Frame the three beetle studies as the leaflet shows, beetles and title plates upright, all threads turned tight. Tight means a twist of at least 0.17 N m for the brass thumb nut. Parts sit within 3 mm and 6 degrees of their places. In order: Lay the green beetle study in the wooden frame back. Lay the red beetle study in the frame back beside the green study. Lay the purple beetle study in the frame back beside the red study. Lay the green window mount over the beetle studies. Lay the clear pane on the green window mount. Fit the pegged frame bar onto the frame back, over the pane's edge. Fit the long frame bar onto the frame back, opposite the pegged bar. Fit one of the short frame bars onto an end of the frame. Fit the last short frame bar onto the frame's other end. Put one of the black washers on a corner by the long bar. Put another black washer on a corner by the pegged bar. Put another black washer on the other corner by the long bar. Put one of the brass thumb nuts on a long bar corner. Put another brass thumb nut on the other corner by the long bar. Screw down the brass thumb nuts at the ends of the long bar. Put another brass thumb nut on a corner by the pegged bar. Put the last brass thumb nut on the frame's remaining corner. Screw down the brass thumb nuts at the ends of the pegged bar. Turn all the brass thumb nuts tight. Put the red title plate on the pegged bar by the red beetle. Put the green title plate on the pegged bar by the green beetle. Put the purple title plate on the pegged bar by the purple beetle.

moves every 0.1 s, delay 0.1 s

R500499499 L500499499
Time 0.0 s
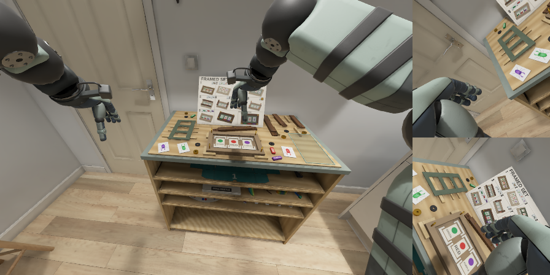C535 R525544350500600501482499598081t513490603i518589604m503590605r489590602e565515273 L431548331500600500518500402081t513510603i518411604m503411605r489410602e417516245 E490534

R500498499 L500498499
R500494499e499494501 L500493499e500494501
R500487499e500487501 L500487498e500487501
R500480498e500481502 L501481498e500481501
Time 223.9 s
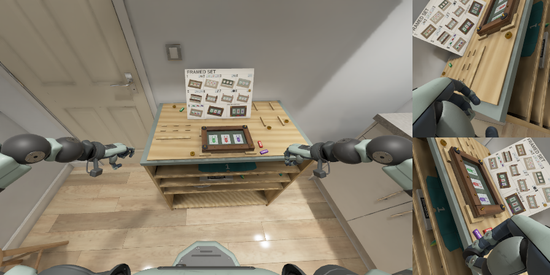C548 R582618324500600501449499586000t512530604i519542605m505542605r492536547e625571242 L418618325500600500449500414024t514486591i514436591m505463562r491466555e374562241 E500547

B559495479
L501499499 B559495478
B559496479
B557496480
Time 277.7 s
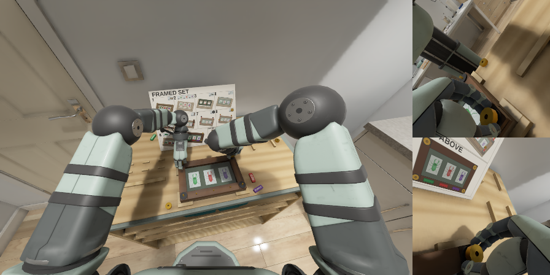C548 R529632343500600500559500580022t513522604i520556606m506557606r492536547e545534293 L470632332500600500486500599022t512478604i520444605m505442606r491463547e451548300 E500547

R501500498500447501500t500496500i499505499m500504500r500498505 L500499497501449500500i500498500r500501501
R501499498500447501500m500501500r500498506 L500499498500450500500i500499500r500501504e462485488
R501499499500447501500i500499500r500499505 L500499498500451500500t500501500
R501499500500446501500r500500504 L500499498500450500500r500501504
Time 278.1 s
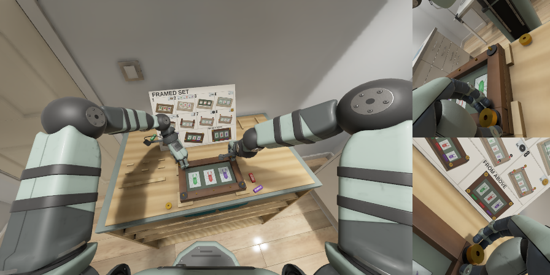C548 R529632343500600499486501599032t513518604i520562605m506562606r492534551e568531289 L470632332500600500422500563030t513481604i520440605m506439606r492464548e435541297 E500547

R501500500500445501500 L501499499501449500500i500499500r500501504
R501500500501445501500 L501500499501449500500t500501500r500501504
R501499500501445501500 L500500499501449501500r500501504
R501499500500445500500 L500499500500449501500
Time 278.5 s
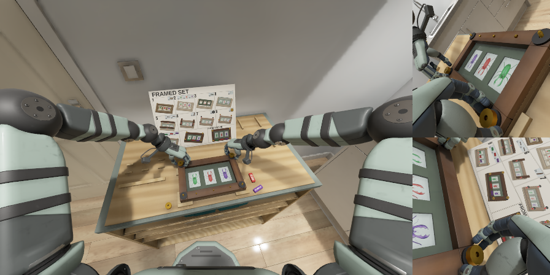C548 R529632343500600500421500561031t513517604i520561605m506561606r492534555e582536288 L470632331500600500400500495031t513482604i520439605m506439606r492466553e423533289 E500547

R500499499500446500500 L500499500500449500500e499488490
R500500499500446501500 L500499500501449500500
R500500499500447501500 L500499500501450500500
R501499498500450500500 L501499500501452501500e537489502
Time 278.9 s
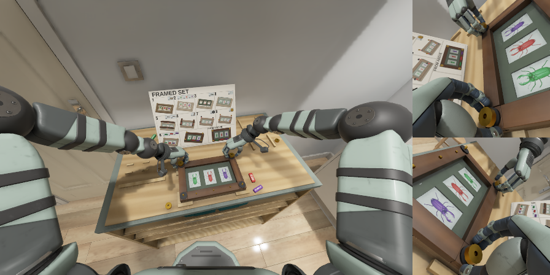C548 R529632343500600500401500486031t513517604i520561605m506561606r492534555e575544294 L470632331500600499430500428031t513482604i520439605m506439606r492466555e423527284 E500547

R501499498500458500500 L501499500501460500500
R500499498499476500500 L501498500501477500500
hold
R499499498500499500500 L500499499500498500500
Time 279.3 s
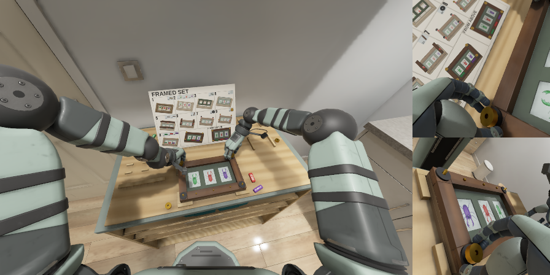C548 R529632343500600500425500434031t513517604i520561605m506561606r492534555e565551300 L470631331500600500477500403031t513482604i520439605m506439606r492466555e436523284 E500547

hold
L500500499
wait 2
L500500499
L500501498
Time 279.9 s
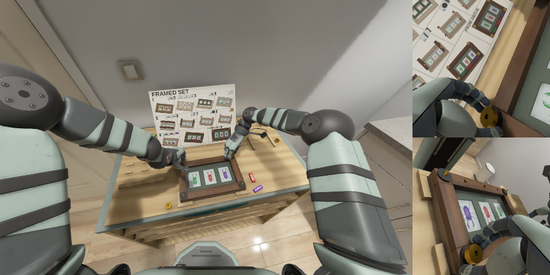C548 R529632343499600500425499433031t513517604i520561605m506561606r492534555e565552300 L470631332500600500479500402031t513482604i520439605m506439606r492466555e437523284 E500547

hold
hold
hold
R500499499500501500500t500502500i500498500m500497500 L500499499500501500500t500498500i500501500m500503499
Rt500505500i500495500m500494500 L500499499500502500500t500495500i500505500m500506499
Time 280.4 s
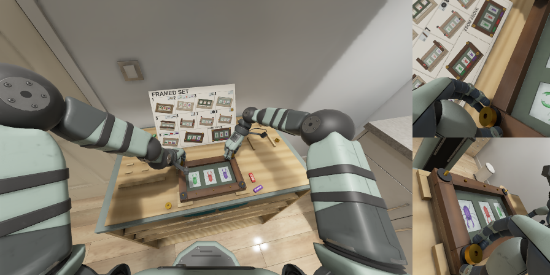C548 R529632343500600500425499434031t513517604i520561605m506561606r492534555e565552300 L470632331500600500479500402031t513482604i520439605m506439606r492466555e437523284 E500547

R500500499500503500500 L500499499500503500500t500494501i500508501m500505500
R500500498500505499500t500505500i500495500m500494500 L499499499500505500500t500496500i500504500m500504500
R500499498500511499500t500504500i500495500m500495500 L499499499500510500500t500496500i500504500m500499500
R500499498500518500500t500504500i500495500m500499500 L500499499500518500500t500499500m500501500
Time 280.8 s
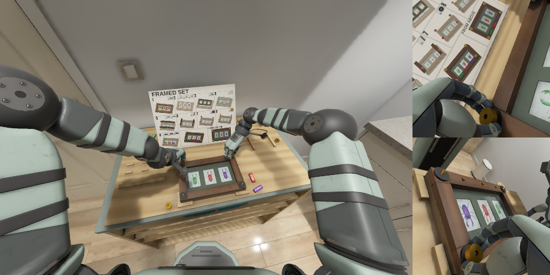C548 R529632343500600500422500438021t513522605i520556605m506555606r492534555e565551300 L470632331500600500472500404021t513477605i520445606m506443605r492466555e435523284 E500547

R500499499501533500500t501504499i499498499m500497498 L500500498500531500500t500493498i499505499m499504499r500500499
R500499499501546500500t502511497i499496498m499494497r500500498e530481484 L499500498500543500500t501487496i499508498m499507498r500500497
R500499499500552500500t502514496i499495498m499492497 L499499499500550499500t500489497i499506498
R499499499500553499500t502513496m499492497r500500497 L499499499500552499500t500488497i499507498m500506498
